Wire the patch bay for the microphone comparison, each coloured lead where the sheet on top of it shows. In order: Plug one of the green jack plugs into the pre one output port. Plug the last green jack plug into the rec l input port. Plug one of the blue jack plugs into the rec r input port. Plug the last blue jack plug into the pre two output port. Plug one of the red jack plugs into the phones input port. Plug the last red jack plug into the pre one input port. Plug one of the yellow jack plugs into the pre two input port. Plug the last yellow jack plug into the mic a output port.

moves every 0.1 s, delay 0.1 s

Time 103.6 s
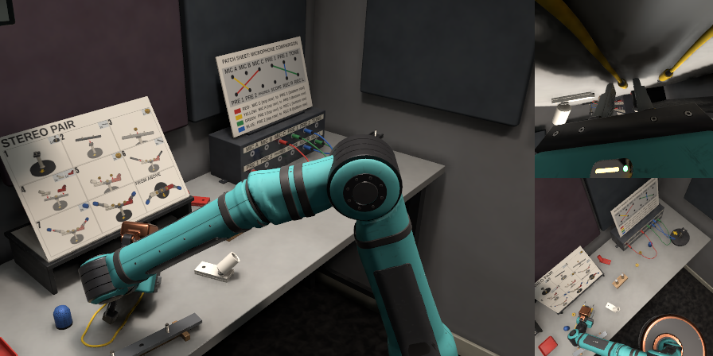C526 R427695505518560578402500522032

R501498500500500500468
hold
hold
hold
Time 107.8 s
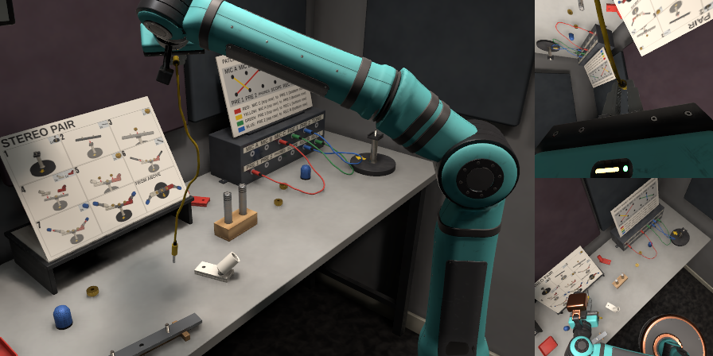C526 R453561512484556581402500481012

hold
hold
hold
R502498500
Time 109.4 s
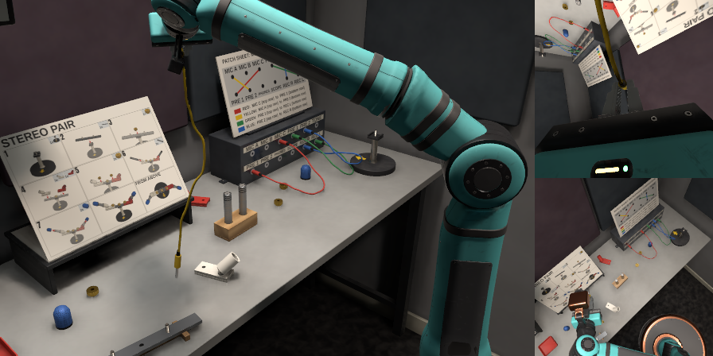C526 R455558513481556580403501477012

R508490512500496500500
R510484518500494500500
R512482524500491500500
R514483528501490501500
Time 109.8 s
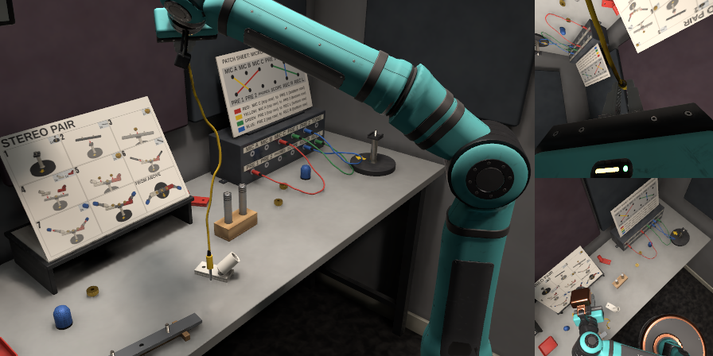C526 R457555517477557579404500472012

R516488531501489501500
R518492533501488501500
R520496538501487500500
R523498543501485500500
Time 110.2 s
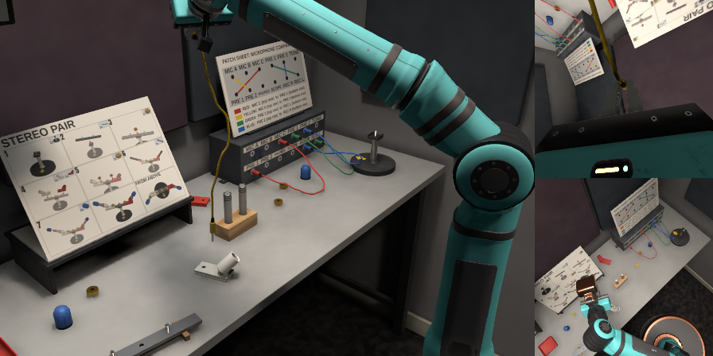C526 R461552528467556576408500460012

R526499548500483501500
R529498551500481501500
R531497552501480501500
R531497553501480501500
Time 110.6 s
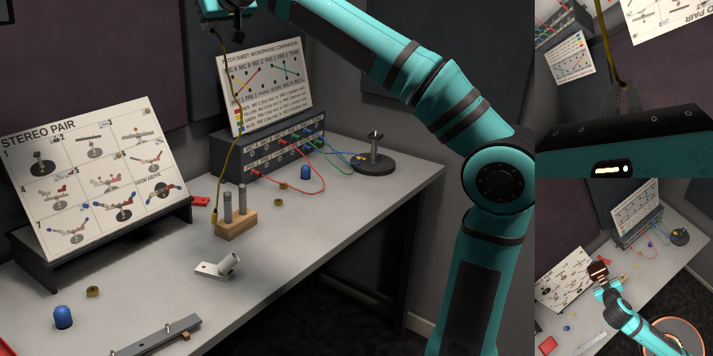C526 R469552544453556568418500443012

R531498553501480501500
R532498552501480501500
R532498549501481501500
R531498544501482501500
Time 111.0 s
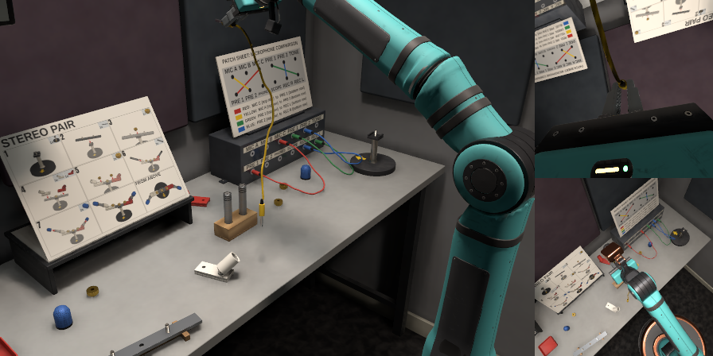C526 R478552562438556555434500425012

R527500539500484501500
R523505533500486500500
R520515528500488500500
R518528524500490500500
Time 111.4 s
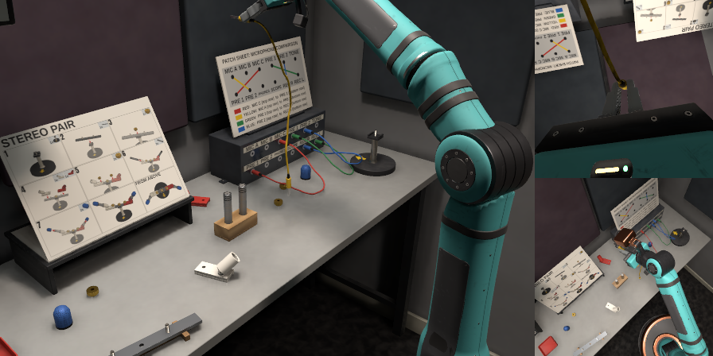C526 R486553575428555543448500414012

R517541521500491500500
R516552519500492500500
R514558515500493500500
R512561510
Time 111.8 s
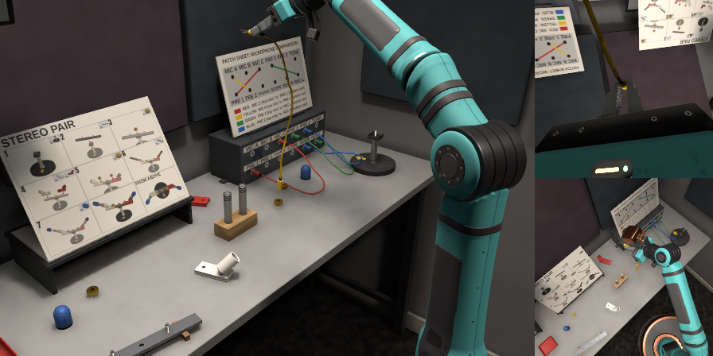C526 R491567583424555535458500409012

R513562506
R516561503500499499500
R520552502
R519541502
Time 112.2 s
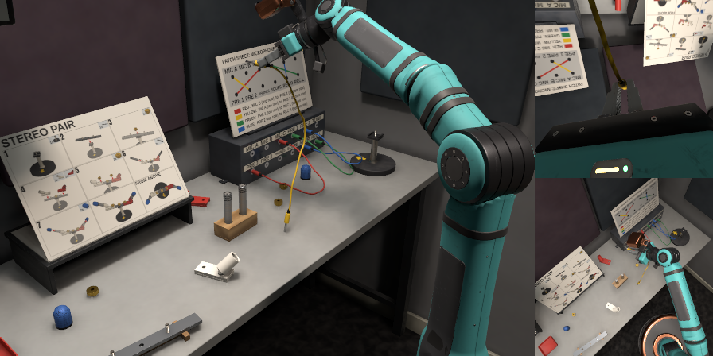C526 R495588585423555533461500408012

R514524501
R508511500
hold
hold
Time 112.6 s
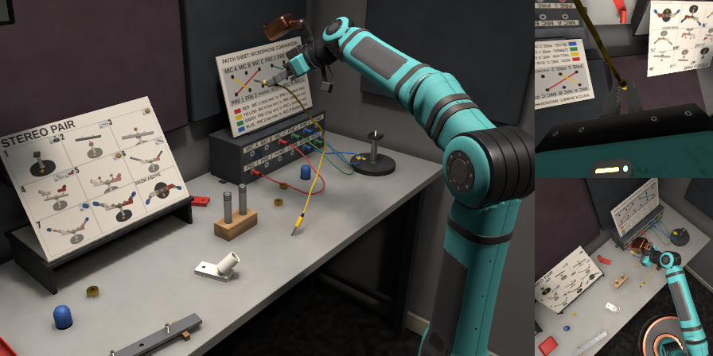C526 R499596586423555533461500408012

hold
hold
hold
hold
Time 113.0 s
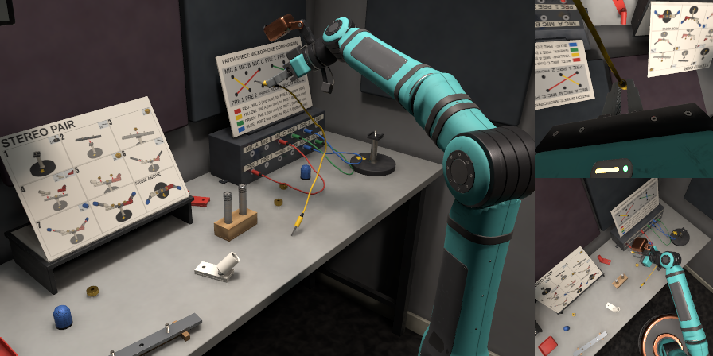C526 R499596586423555533461500408012

hold
R505503499
R509510500
R516522501
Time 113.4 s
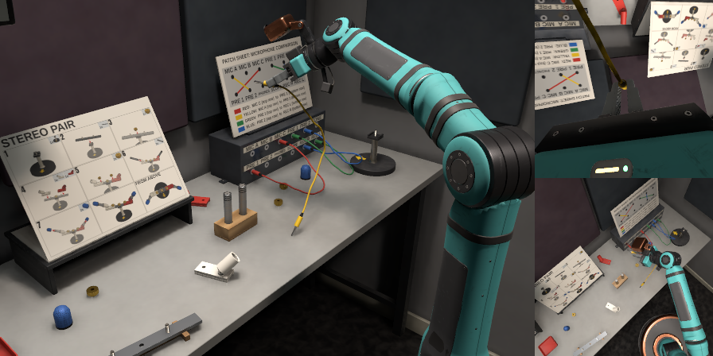C526 R500597586423555533461500408012

R523533503
R530545504499500499500
R535554505
R538560506
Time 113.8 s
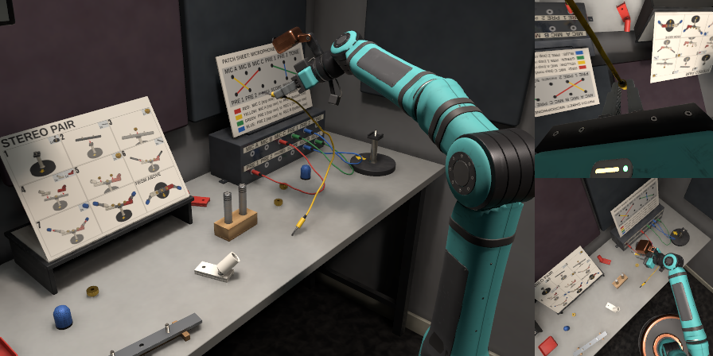C526 R507609588423555533461500408012

R540562506
R540562507499500498500
R539561509499501498500
R535559518499503498500
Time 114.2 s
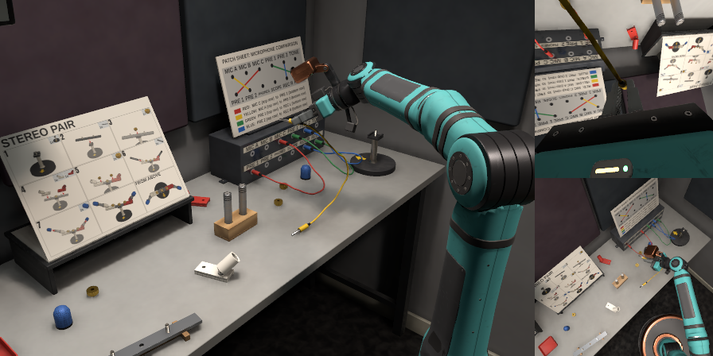C526 R520629590424556532461500408012

R529553529499505498500
R513536545499508498500
R496519557500511498500
R483516563500512498500
